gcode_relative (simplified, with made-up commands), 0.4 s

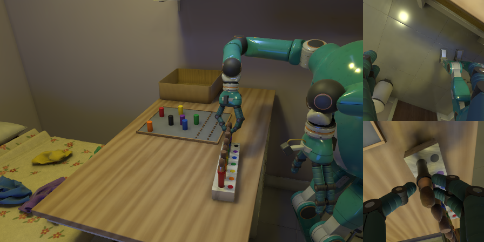R 468 -64 897, 8 24 -97, -79 61 9, 21, tips 0 -19 144, 12 19 146, -12 20 147. L 375 378 956, 0 0 -100, 0 -100 0, 126, tips 0 75 145, 12 -74 147, -12 -74 147. Camera 707 898 1411, -5 -90 -44, -100 8 -4

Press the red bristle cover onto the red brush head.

T1 G91 G1 X0.5 Y-1.4 Z30.0 A0.0 B0.0 C-0.2 S31.4
T1 M100 (thumb) 0.0 -3.3 0.7
T1 M100 (index) 0.0 2.4 -0.2
T1 M100 (middle) 0.0 1.1 0.0
T2 G91 G1 X0.0 Y0.1 Z0.0
